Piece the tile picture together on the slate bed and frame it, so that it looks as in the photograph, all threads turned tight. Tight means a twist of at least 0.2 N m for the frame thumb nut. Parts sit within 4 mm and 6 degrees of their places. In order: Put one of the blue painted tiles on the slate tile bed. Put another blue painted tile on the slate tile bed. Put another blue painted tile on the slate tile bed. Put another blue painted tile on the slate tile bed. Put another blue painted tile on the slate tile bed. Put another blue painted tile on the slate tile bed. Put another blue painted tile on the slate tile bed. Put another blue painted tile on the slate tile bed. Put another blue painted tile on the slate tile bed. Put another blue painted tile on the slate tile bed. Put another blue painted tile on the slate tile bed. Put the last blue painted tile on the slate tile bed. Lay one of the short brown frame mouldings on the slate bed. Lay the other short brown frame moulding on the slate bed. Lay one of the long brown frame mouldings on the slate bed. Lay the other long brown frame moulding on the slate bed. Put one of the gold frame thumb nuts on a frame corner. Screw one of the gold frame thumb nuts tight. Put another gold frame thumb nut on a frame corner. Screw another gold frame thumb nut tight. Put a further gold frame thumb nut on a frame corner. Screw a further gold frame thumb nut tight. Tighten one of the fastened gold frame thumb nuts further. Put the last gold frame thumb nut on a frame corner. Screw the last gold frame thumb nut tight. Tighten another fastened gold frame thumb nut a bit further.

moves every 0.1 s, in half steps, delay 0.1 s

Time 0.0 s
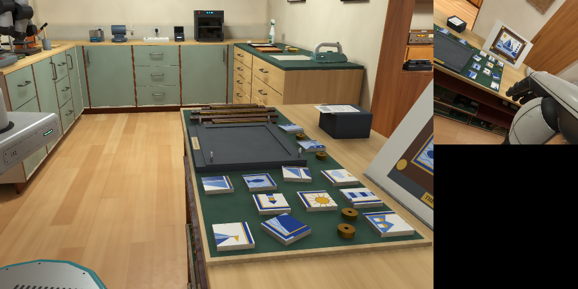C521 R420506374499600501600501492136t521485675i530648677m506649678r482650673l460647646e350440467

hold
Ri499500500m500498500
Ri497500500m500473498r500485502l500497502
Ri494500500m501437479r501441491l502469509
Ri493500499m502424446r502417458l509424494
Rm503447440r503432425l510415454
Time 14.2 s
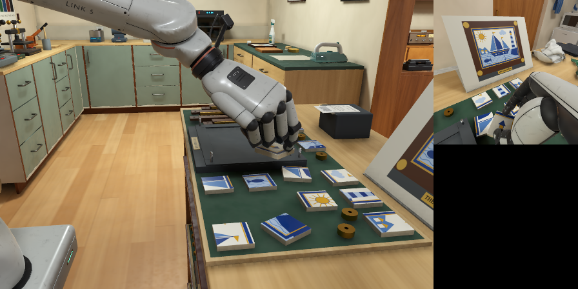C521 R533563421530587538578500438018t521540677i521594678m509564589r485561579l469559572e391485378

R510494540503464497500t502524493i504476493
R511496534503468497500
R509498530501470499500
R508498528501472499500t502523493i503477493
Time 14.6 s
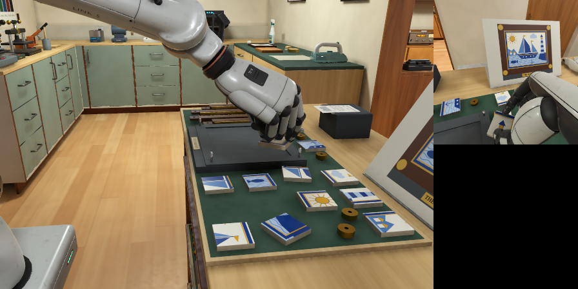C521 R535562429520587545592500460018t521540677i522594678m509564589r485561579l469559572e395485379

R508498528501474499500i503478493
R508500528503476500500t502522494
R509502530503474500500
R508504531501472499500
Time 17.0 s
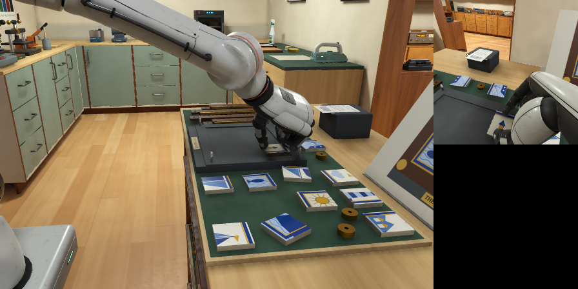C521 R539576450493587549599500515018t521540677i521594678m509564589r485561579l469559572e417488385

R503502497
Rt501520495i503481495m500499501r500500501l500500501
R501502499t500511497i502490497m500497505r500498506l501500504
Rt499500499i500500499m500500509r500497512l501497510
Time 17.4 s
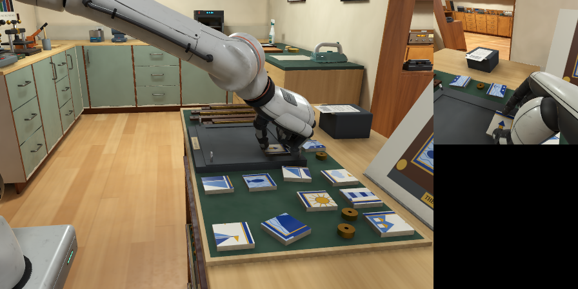C521 R539576449492587550599500515018t523539677i522594678m509563591r486560581l469559573e417488385

Rt499497500i500503500m500499509r500499508l501498506
Rt498497500i499504501r500500503l500499503
Rt498497500m499500503r500500503l500500502
Rt498497500m499500503
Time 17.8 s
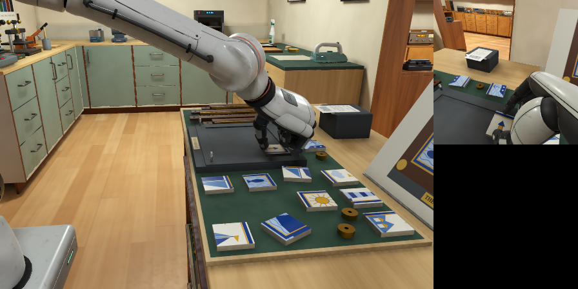C521 R539576449492587550599500515021t523537677i521597678m509562599r486559589l469557580e418488385

Rm500500503l500500502
Rt497497500m500500503r500499502l501500502
Rm500500503
Rm500500503l501499501
R499496499l500499501
R499490499
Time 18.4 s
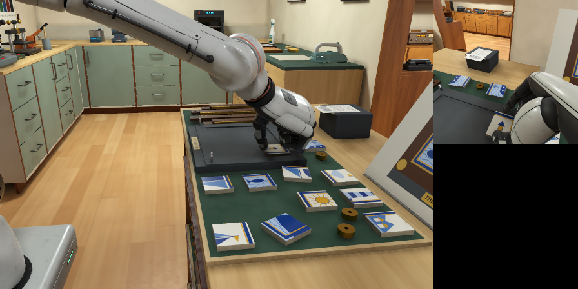C521 R539576449493587550599500515022t522536676i521598679m509561604r486557593l470556584e418488385

R497476497t497498501
R497458497t500500501
R509454486t501501500l501500500
R529464467500498500500
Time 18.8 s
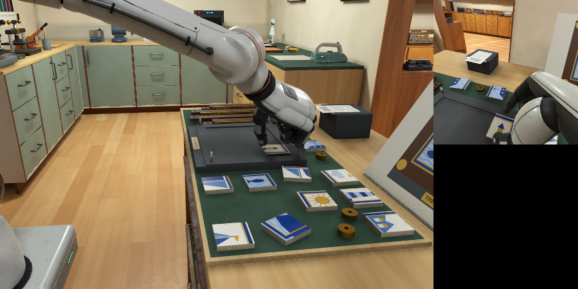C521 R539572449493587550599500515025t519534677i521598679m509561605r486557594l469556584e416488385

R551478443t501501499
R565486426t501500500
R571492418
R573498414
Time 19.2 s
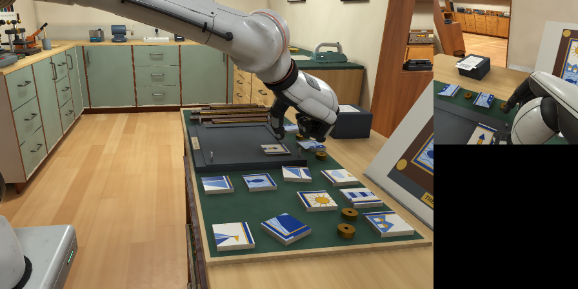C521 R549566438492587549599500516023t521535676i521598679m509561605r486557594l470556584e423489383

R568504421
R564512428499500499500
R551516440
R538516456500500497500
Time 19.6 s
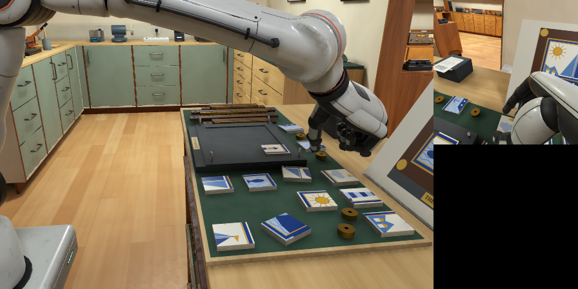C521 R566568419491587549599501516024t521535677i521598679m509561605r486557594l470556584e439496379

R520508475
R507502490
hold
hold
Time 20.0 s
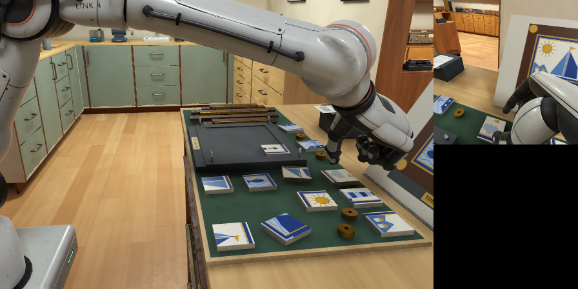C521 R570570415492587549599500517024t521535677i521598679m509561605r486557594l470556584e442498377

R497498500
hold
hold
R496496498
hold
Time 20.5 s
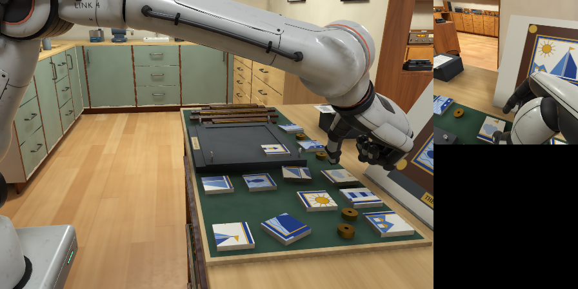C521 R570570414492587549599500516024t521535677i521598679m509561605r486557594l470556584e442498377

hold
hold
R495516513
R492532524501498501500
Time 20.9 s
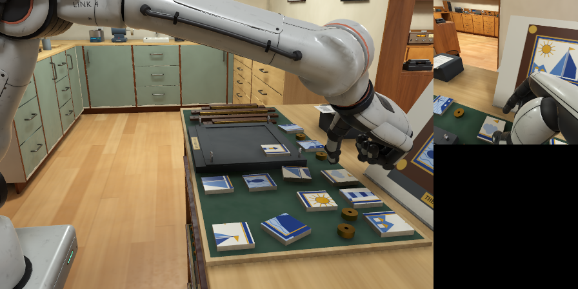C521 R570570414492587549599500516024t521535677i521598679m509561605r486557594l470556584e441498377

R491542528
R494536522
R495526518
R497516511
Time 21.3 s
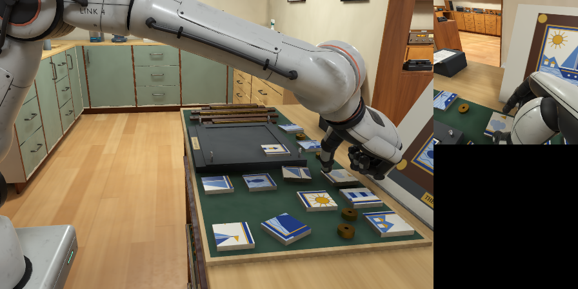C521 R569578420491586550598500517024t521535677i521598679m509561605r486557594l470556584e443498379

hold
hold
R499498499i500500499
Rt500505500i500493499
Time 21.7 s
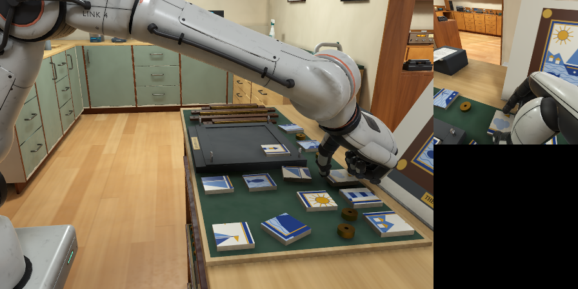C521 R569580421491586550599500517024t521535677i521598678m509561605r486557594l470556584e443499379

Ri500494500
Rt500505500
Rt500505500i500501500
Rt500505499i501493498
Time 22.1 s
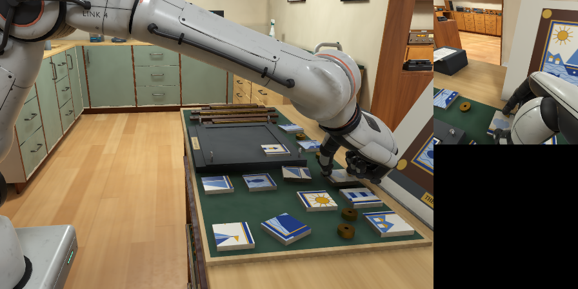C521 R569580421491586550599500517017t522540677i521595679m509561605r486557594l470556584e443499379

Rt501514496i502483495m500500497r500501497l500500497
Rt502523493i504473492m500499495r500500496l501500496
Rt501517495i503479494r500500496l501501496
Rt500510497i501487497m500500495r500500496l501501496
R497498500m500500495r500500496
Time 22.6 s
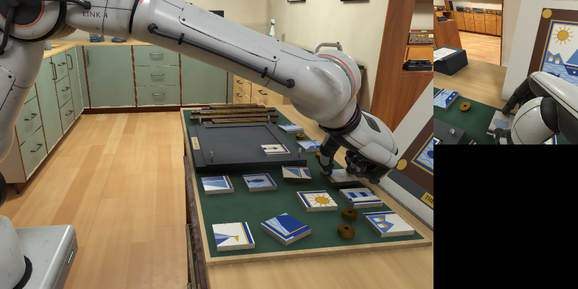C521 R569580421491586550599500517016t522540677i522595678m509561601r486557590l470556580e443499379

R497494500r500501496l500501497
R499488499m500500496r500501496l500501497
R499474499m500500496r500501496l500501497
R499460499
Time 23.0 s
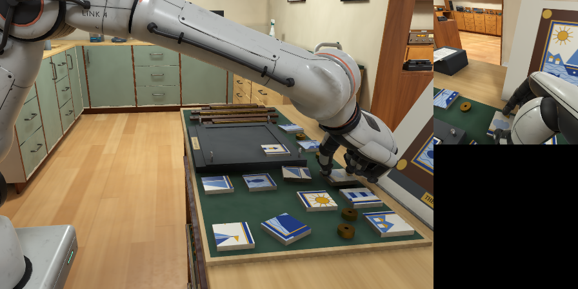C521 R569579421491586550599500517017t521539677i521594678m509561595r486558585l470558576e443498379

R497444500m500501497r500501497l500501497
R499436499
R497448500t501514496i502485496m500502498r499502498l500501498
R497474500t502517496i503483496m500502498
